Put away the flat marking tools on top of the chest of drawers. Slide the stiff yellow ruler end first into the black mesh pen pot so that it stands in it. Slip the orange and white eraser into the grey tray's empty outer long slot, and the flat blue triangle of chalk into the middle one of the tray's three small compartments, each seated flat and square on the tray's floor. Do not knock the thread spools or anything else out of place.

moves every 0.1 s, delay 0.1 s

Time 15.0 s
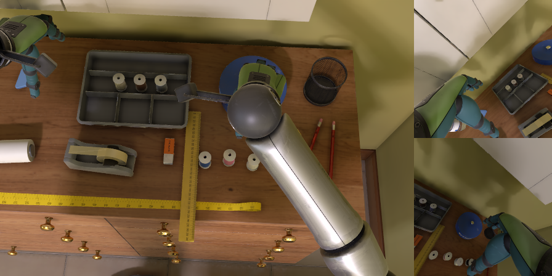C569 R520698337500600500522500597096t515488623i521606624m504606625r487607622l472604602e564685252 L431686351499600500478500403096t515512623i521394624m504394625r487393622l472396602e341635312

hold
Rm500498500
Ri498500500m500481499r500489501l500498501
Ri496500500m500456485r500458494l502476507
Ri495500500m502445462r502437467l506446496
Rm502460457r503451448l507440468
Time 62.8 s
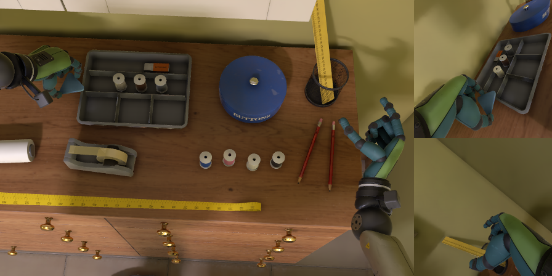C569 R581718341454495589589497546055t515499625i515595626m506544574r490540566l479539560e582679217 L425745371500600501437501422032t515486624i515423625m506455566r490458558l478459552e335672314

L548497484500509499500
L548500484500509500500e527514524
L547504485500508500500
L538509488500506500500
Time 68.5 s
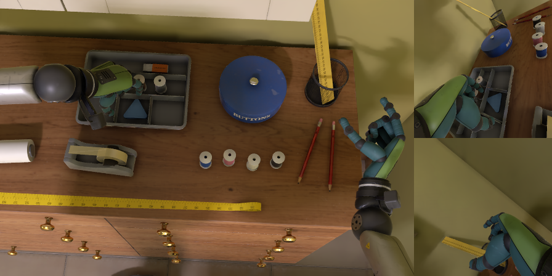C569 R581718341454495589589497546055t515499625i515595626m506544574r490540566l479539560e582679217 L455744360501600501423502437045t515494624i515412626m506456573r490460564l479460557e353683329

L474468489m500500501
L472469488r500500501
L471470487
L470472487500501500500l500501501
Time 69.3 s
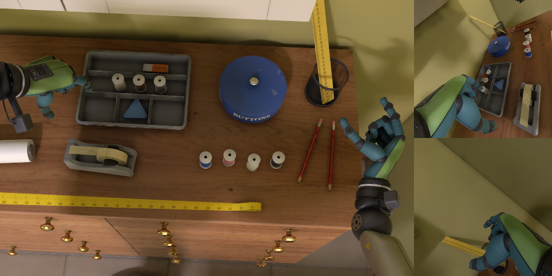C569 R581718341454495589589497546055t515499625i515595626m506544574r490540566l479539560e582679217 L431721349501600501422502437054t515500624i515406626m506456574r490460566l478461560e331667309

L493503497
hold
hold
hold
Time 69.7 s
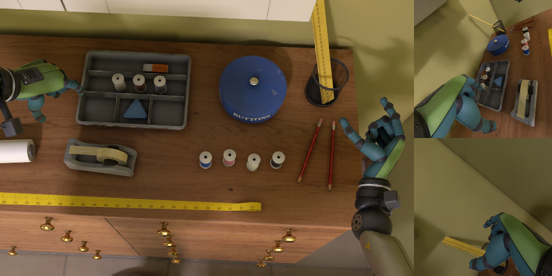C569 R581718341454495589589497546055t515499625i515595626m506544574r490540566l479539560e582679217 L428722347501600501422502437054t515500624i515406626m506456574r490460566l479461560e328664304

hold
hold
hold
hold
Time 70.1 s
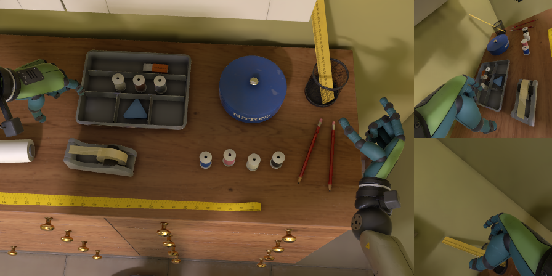C569 R581718341454495589589497546055t515499625i515595626m506544574r490540566l479539560e582679217 L428722347501600501422502437054t515500624i515406626m506456574r490460566l479461560e328664304

hold
hold
hold
hold
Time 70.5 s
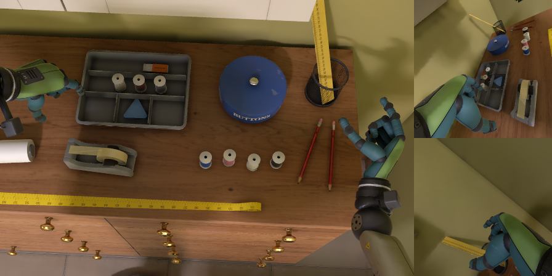C569 R581718341454495589589497546055t515499625i515595626m506544574r490540566l479539560e582679217 L428722348501600501422502437054t515500624i515406626m506456574r490460566l479461560e328664304

done
